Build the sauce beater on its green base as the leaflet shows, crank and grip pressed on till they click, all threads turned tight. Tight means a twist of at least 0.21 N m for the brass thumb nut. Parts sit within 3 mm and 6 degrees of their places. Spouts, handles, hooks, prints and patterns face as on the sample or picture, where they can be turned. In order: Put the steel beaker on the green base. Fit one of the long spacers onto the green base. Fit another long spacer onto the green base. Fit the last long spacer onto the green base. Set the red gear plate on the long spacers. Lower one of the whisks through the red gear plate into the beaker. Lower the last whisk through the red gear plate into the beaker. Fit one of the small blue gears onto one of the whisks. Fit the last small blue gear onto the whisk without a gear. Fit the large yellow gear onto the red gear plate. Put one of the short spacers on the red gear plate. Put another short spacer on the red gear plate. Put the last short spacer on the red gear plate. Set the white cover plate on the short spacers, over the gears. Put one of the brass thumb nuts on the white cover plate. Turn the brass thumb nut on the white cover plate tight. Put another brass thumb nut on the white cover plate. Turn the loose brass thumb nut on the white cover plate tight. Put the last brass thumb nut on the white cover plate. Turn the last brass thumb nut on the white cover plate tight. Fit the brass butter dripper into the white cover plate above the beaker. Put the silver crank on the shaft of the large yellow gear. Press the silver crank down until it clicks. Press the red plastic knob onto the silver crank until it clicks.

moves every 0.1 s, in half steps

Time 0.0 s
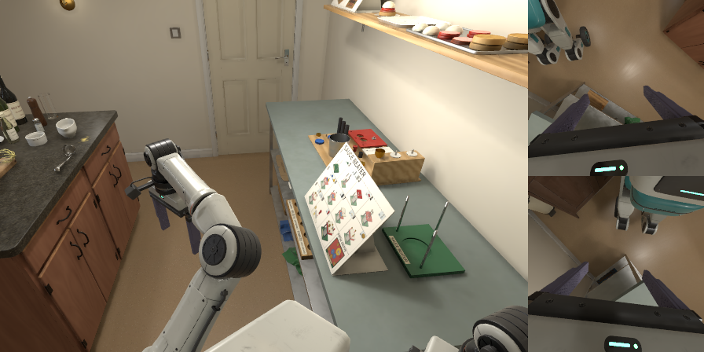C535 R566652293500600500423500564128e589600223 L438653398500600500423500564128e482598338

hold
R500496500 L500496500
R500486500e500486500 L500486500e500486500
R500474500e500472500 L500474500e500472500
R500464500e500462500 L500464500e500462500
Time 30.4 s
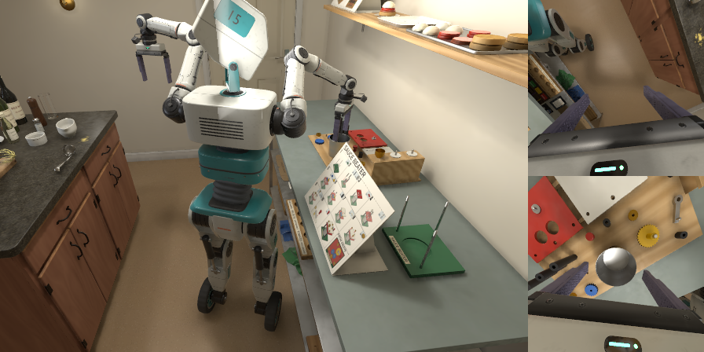C535 R593677602500600500446500416128e530576577 L363615628500600500404500527128e427560592

R500538500e513514507
R500544500
R500540500
R500530500
R500514500
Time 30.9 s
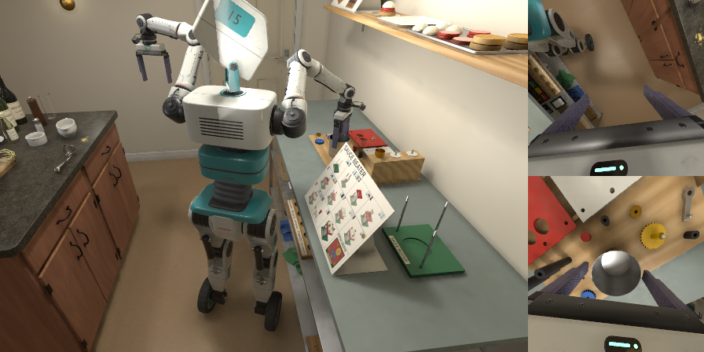C535 R593687602500600500446500416128e533581579 L363615628500600500404500527128e427560592

hold
R500500500
hold
R500500500500500500460
R500500500500500500460
R500500500500500500460
hold
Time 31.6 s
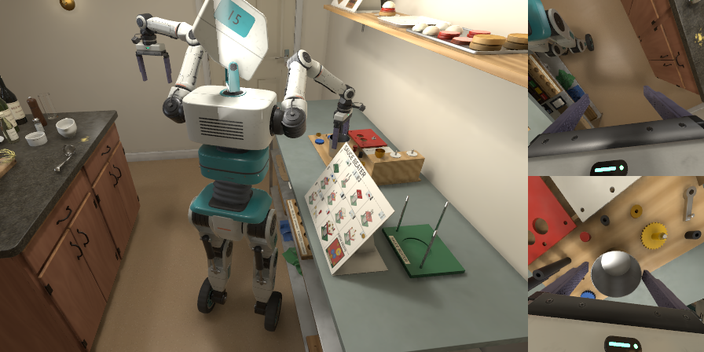C535 R593688602500600500446500416116e533581579 L363615628500600500404500527128e427560592

R500500500500500500460
R500500500500500500460
R500500500500500500490
R500500500500500500490
R500500500500500500490
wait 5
R500484498
R501466494
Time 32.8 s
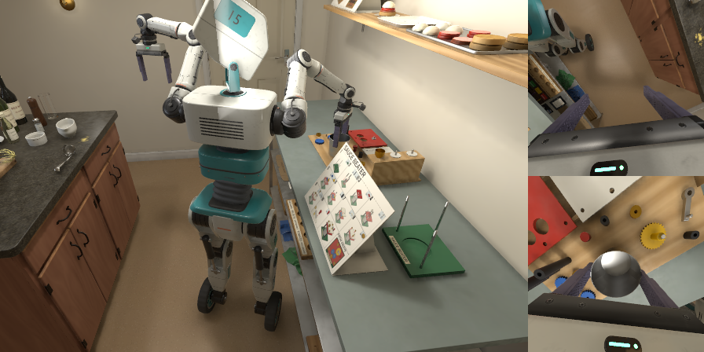C535 R593686601500600500446500416103e533580579 L363615628500600500404500527128e427560592

R506444477500500500500
R509430455
R514428436
R517432424
R518436420e504450460
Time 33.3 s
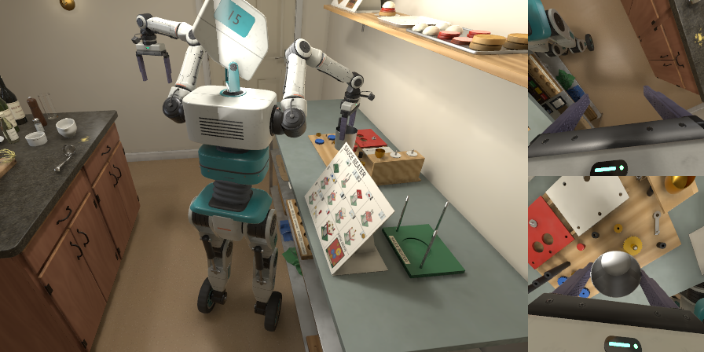C535 R597668586500600501446501416103e530569571 L363614628500600500404500527128e427560592

R517438418e504454458
R517440416e504460460
R517444416e506464460
R520446414e508466461
R520448412e510468459
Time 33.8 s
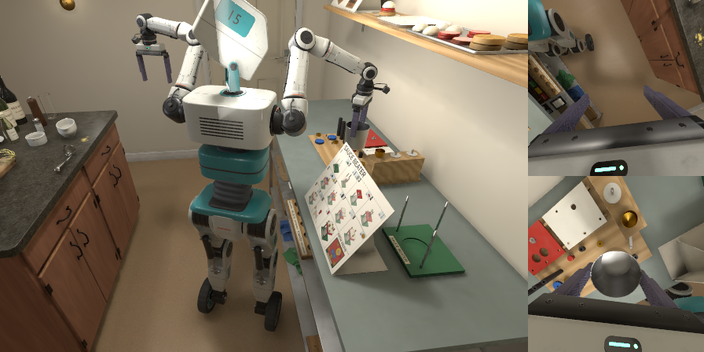C535 R602652562500600501446500416103e532557559 L363614628500600500404500527128e427560592

R521452410e513470458
R522460406e517474457
R520470404e521478456
R521476402e523480456
R523484401e528482455
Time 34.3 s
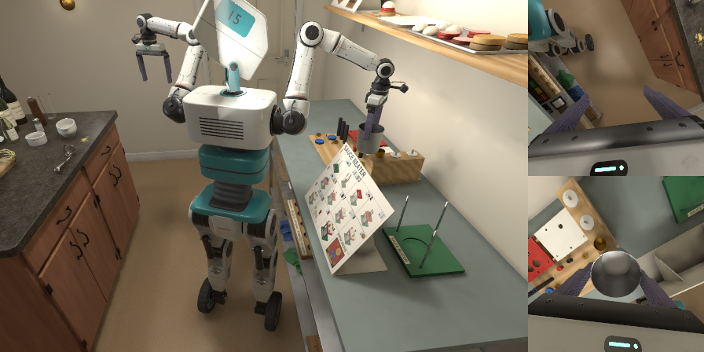C535 R608643535500600501446501416103e537550547 L363614628500600500404500527128e427560592

R523490401e533492467
R521492400e538500481
R521490400e542506488
R523492401e549512488
R523492401e549512479
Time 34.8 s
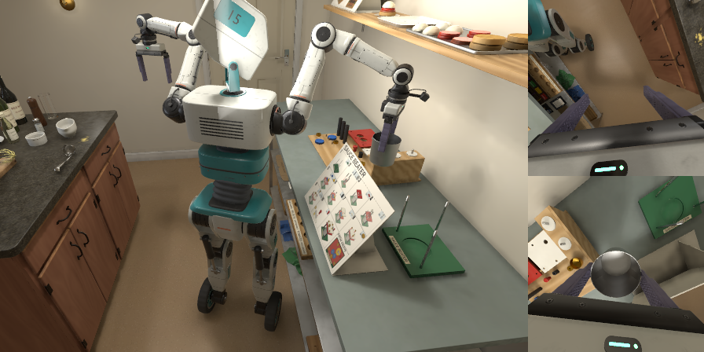C535 R614641508500600501446501416103e549550540 L363615628500600500404500527128e427560592

R523492401e552512472
R524492399e555514469
R521492400e557520469
R521492400e560524466
R521492400e565534465
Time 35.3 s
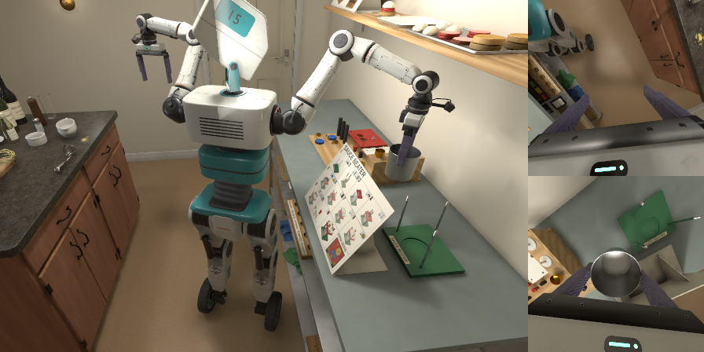C535 R620639479500600501446501416103e564554530 L363614628500600500404500527128e427560592

R523492401e562536458
R524496399e562542452
R522498398e565550446
R521498400e562558442
R522502405e555562438
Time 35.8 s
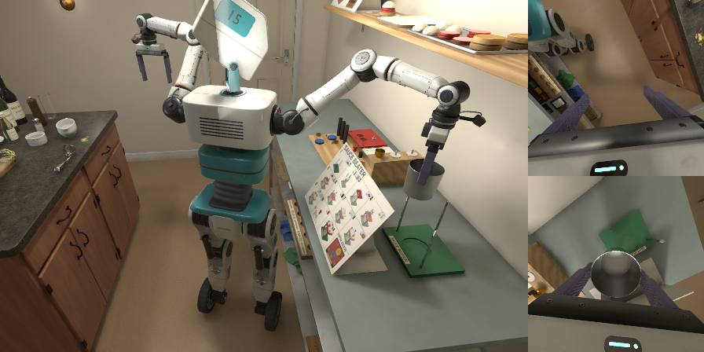C535 R626638454500600501446501416103e582567515 L363614628500600500404500527128e427560592

R518522422e547562446
R513544439e539562460
R510566453e537570474
R507578463e532568479
R505562472
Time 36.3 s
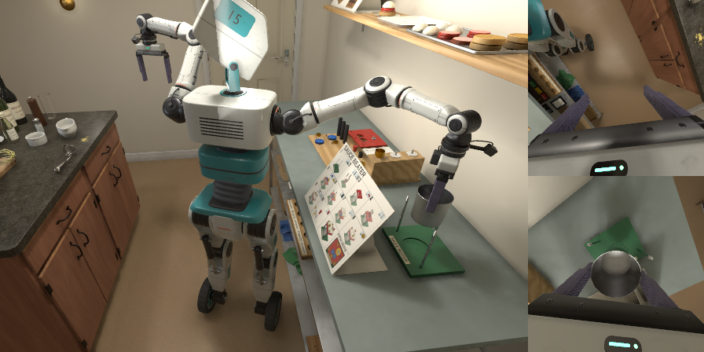C535 R629654437500600500446500416103e594586504 L363615628500600500404500527128e427560592

R504538484
R502516492
hold
hold
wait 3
R498498501
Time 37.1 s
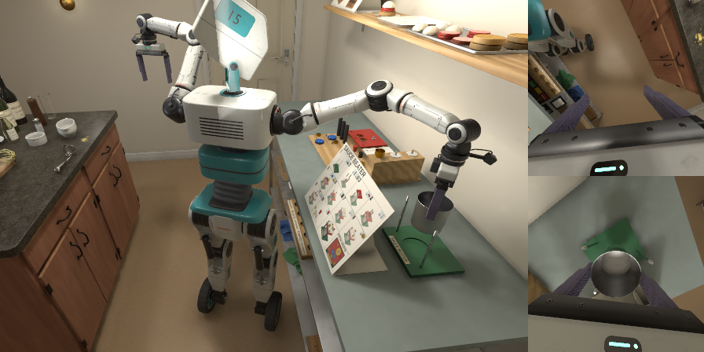C535 R630658435500600500446500416103e595589502 L363614628500600500404500527128e427560592

hold
hold
hold
R500510500
R500528500
R500550500
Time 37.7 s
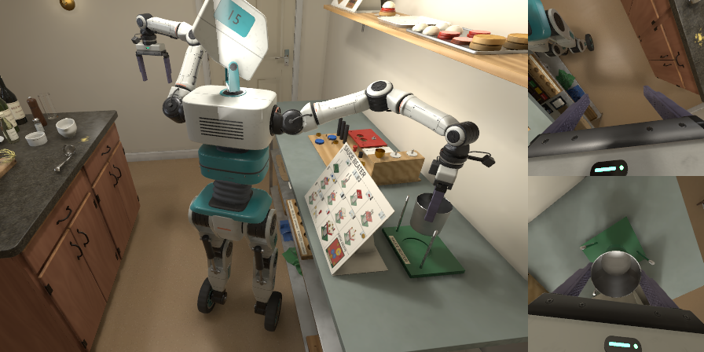C535 R630661435500600500446500416103e595590502 L363615628500600500404500527128e427560592

R500568500
R498578501
R500576502
R500566500
R500552500
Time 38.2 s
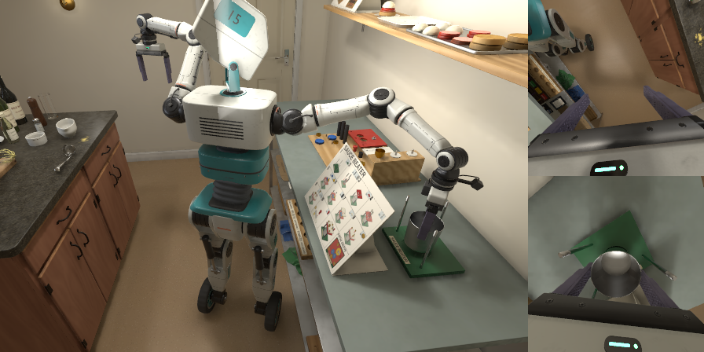C535 R630679436500600500446500416103e597595501 L363614628500600500404500527128e427560592

R500534500
R498518500
R500506500
hold
hold
